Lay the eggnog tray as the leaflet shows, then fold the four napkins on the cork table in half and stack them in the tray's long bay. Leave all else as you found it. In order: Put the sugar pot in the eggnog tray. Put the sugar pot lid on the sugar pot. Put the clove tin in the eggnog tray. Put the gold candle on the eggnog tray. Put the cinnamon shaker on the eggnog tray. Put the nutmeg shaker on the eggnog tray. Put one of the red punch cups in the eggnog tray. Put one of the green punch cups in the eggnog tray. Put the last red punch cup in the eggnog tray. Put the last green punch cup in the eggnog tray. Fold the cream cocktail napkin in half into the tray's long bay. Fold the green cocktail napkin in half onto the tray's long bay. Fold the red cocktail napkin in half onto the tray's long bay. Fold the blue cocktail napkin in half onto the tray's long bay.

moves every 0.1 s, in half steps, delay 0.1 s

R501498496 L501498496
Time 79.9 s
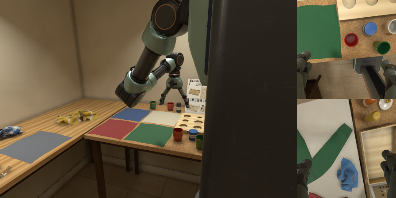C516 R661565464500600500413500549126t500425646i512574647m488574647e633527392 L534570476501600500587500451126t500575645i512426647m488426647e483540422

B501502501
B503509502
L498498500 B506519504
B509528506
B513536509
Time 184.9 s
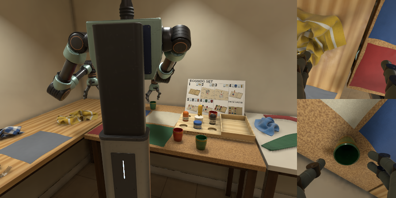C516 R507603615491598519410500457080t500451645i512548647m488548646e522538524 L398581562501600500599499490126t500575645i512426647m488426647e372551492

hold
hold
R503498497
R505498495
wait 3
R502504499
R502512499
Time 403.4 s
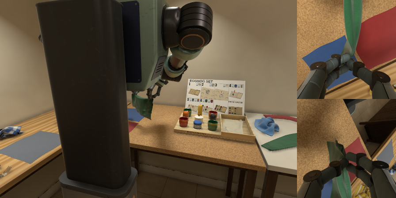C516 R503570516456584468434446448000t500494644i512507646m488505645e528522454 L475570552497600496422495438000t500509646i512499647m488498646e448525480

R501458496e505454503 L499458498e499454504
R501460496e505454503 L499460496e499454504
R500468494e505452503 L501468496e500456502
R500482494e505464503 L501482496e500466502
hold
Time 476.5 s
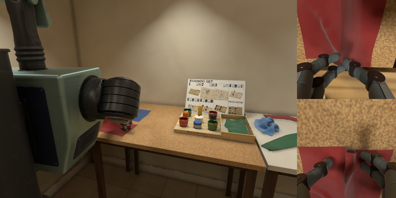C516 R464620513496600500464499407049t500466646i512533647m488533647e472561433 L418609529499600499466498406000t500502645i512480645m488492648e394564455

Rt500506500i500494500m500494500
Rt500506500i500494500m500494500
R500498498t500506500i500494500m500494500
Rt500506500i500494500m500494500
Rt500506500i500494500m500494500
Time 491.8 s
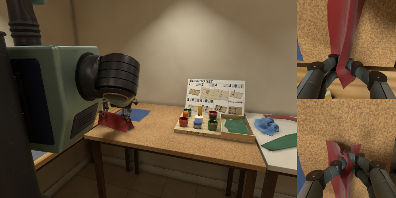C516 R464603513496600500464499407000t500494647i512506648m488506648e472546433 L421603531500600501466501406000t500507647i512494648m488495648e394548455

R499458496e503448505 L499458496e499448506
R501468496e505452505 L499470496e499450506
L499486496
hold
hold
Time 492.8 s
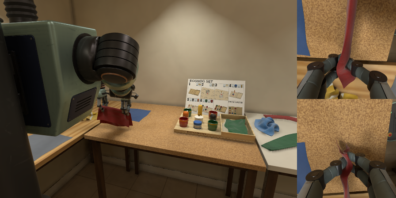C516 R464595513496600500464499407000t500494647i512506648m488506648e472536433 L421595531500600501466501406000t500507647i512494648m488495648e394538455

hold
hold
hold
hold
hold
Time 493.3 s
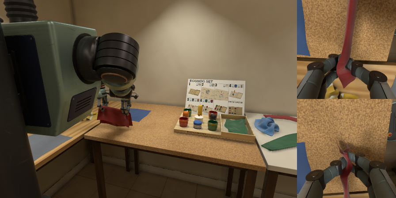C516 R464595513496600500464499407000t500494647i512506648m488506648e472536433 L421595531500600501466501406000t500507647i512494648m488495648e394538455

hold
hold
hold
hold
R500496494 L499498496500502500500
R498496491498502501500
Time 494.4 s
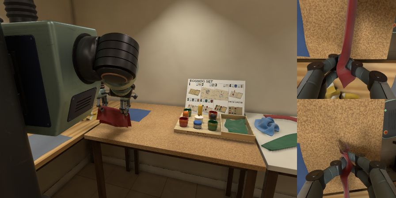C516 R462595511493600496460493408000t500494647i512506648m488506648e472535433 L420595531500600500462500408000t500507647i512494648m488495648e393538455

R487496478490510508500 L494494492500510502500
R487496476490510508500 L492496490500510502500
R485496476490510508500 L494498490498512501500
R485496476488512507500 L494496492498512501500
R484498473485514509500 L492496490498512501500
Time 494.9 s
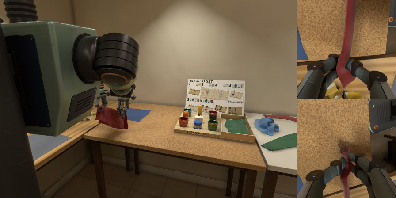C516 R458595506485598487453482414000t500494647i512506648m488506648e472535433 L418595530499600498452497412000t500507647i512494648m488495648e393538455

R484496473487514509500 L492496490498514501500
R484496473487512509500 L492496490498514501500
R484496473487512509500 L492494490498514501500
R484496473485514509500 L492496490498514501500
R482496473485514509500 L494496490498514501500
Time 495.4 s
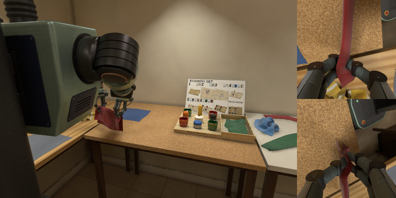C516 R453594500475594477445467424000t500494647i512506648m488505648e473536433 L416594528497600496441495419000t500507647i512494648m488495648e393540454

R484496475487512509500 L494496490496512501500
R484498475487512509500 L494496490498512501500
R485496476488512507500 L494496490498512501500
R485496478488510507500 L497496489498512501500
R484496480490510508500 L496496491498512501500
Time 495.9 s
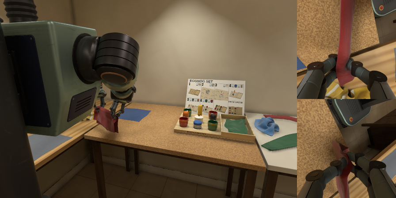C516 R448594494465589470439454435000t500494647i512506648m488505648e473538432 L415594526495600493432492427000t500506647i512494648m488495648e392541454

R488496483492510506500 L496496491498510501500
R490498483492508506500 L496496491498508501500
R492498484493506504500 L498496491500506500500
R493498486493506502500 L500498494500506500500
R494496490 L500498494
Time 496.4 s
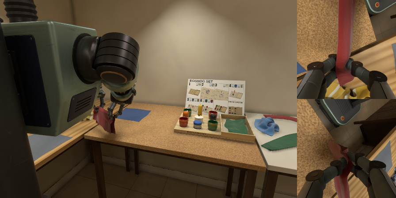C516 R445594491458584466437446444000t500494647i512506648m488505648e473541431 L414593525494600493427491433000t500506647i512494648m488495648e392542453

R496498493498502501500 L499496496500502502500
R498498493
hold
L499498496
hold
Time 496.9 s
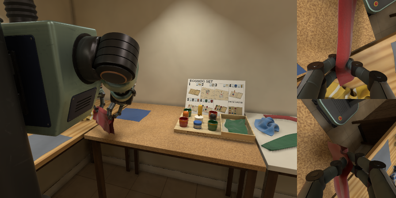C516 R444594490457583465437445446000t500494647i512506648m488505648e473542430 L414593525493599492426489434000t500506647i512494648m488495648e393541453

hold
R501492496 L499492498
R501480496e503480503 L500480498e499478504
R501466496e503464503 L501466496e499462504
R499454496e503454503 L501454496e499452504
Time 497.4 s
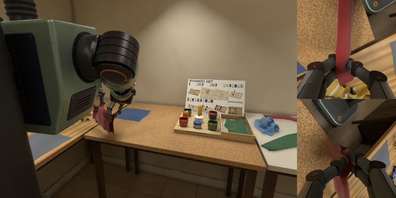C516 R444591490457583465437445446000t500494647i512506648m488505648e473541430 L414591525493599492426490434000t500506647i512494648m488495648e393540453

R500448494e501456502 L500448494e499452504
R501452494e503456503 L499450496e499454504
R501460496e503454503 L499460496e499454504
R501462496e505454505 L500464498e499454504
R500460498e503454503 L500460498e499454504
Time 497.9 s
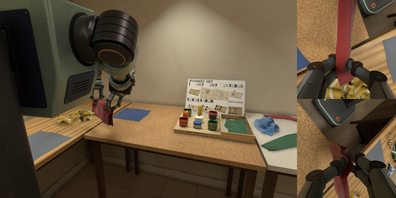C516 R444579490457583465437445446000t500494647i512506648m488505648e473530430 L414579525493599492426490434000t500506647i512494648m488495648e393530453

R501460496e503456503 L499458496e499456504
R501460496e503456503 L499460496e499456504
R500464494e503458503 L499464496e499456504
R499462496e503456503 L499462496e499456504
R501460496e503454503 L499460496e499454504
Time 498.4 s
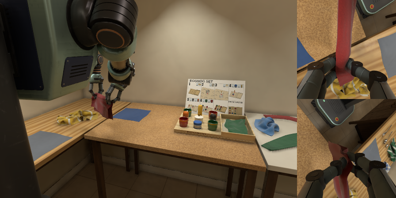C516 R444569490457583465437445446000t500494647i512506648m488505648e473520430 L414569525493599492426490434000t500506647i512494648m488495648e393520454

R501466496e505454503 L501466496e499454504
R501480496e505462503 L501480496e499462504
Re505476503 Le499480504
L499498496
hold
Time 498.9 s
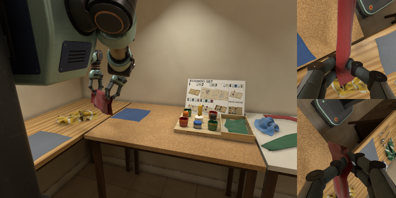C516 R444564490457583465437445446000t500494647i512506648m488505648e473512430 L414564525493599492426489434000t500506647i512494648m488495648e393512453

hold
hold
R500496494
hold
hold
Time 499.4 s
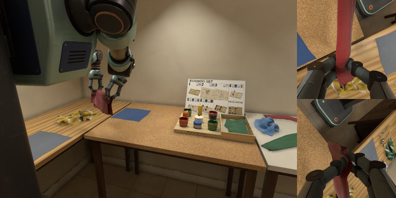C516 R444564490457583465437445446000t500494647i512506648m488505648e473512430 L414564525493599492426489434000t500506647i512494648m488495648e393512453

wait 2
B505499493
B514496480
B524492465
B533488452
B541485441
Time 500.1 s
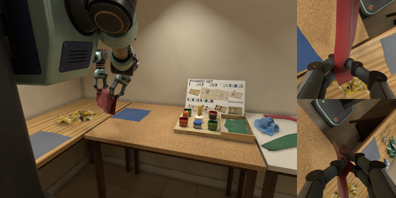C516 R453563492456584468434445449000t500494647i512506648m488505648e480511432 L425563529493600493422490438000t500506647i512494648m488495648e401511460

B546483433
B549482428
B549482428
B546482431
B542484437
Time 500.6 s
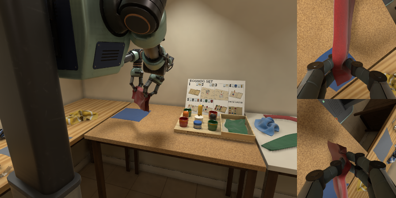C516 R503564502449583479424445467000t500494647i512506648m488505648e512512436 L484564544491599494409489459000t500506647i512494648m488495648e442512482

B535487446
B528490458
L493494494500500498500 B518494473
L491494496 B508498488
B505502491
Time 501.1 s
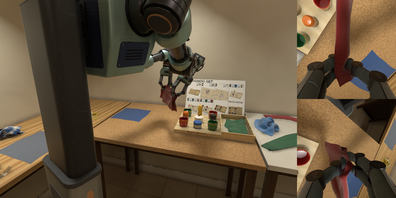C516 R540564500445583489419444482000t500494647i512506648m488505648e535512433 L529564545490599496404489476000t500506647i512494648m488495648e476513491

B510507483
B520512469
B530516456
B539519444
B545522435
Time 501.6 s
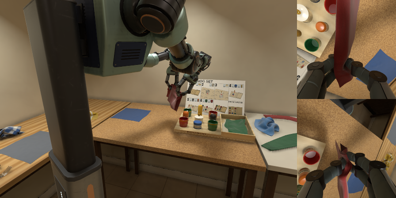C516 R549563500445584494417445489000t500494647i512506648m488505648e542511435 L542563545491600498402490485000t500506647i512494648m488495648e487511498

B547523430
B550524425
B550524425
B547523429
B544522433
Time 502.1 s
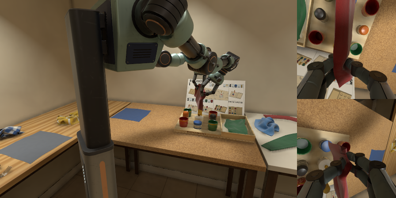C516 R584563500445583508417445511000t500494647i512506648m488505648e559512438 L590563545490599500401490511000t500506647i512494648m488495648e522512513

B539520441
B532516452
B523512464
B514508477
hold
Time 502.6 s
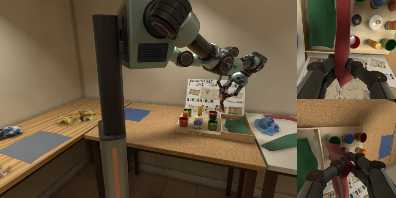C516 R611564492448583519422444528000t500494647i512506648m488505648e572512437 L625564536489599502406489531000t500506647i512494648m488495648e552512518

hold
hold
hold
hold
hold
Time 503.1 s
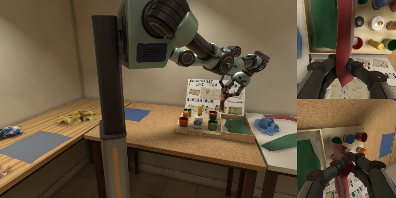C516 R611563490449583520422445529000t500494647i512506648m488505648e573512437 L626563534490599502406490533000t500506647i512494648m488495648e554512518

hold
hold
hold
hold
hold
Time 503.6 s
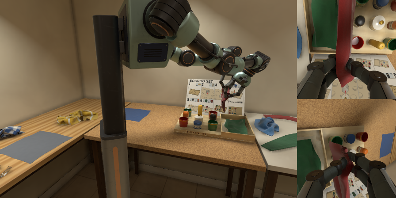C516 R612563491448583520422445529000t500494647i512506648m488505648e573512437 L627564534490599502406490533000t500506647i512494648m488495648e554512518

hold
hold
hold
hold
hold
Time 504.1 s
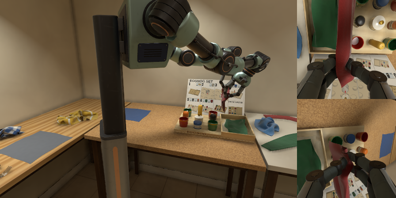C516 R612564491448583520422445529000t500494647i512506648m488505648e573512437 L627564534490599502406490533000t500506647i512494648m488495648e554512518

hold
hold
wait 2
R497502497 L496502499
R497514497e506510500 L496514499e503510503
R497530497e506528500 L496532499e503528503
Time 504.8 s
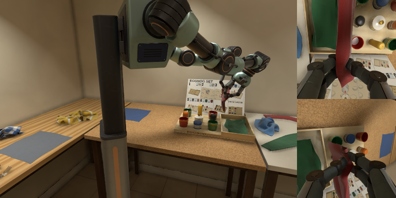C516 R612564491448583520422445529000t500494647i512506648m488505648e573512437 L627564534490599502406490533000t500506647i512494648m488495648e554512518

R497546497e506538500 L496546499e503538503
R499552498e507534498 L498552500e503536503
R497546497e506534500 L496546499e504534501
R497536497e504534499 L497534497e504532501
R494536499e504534499 L497534497e504534501
